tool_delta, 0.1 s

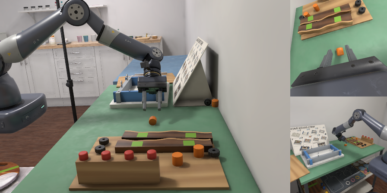R 5 315 924, -7 72 -69, -100 -3 7, 44. Base. Camera 379, -2 28 96, 100 7 0

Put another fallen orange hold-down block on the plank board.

R496500504500502504500 B500500500
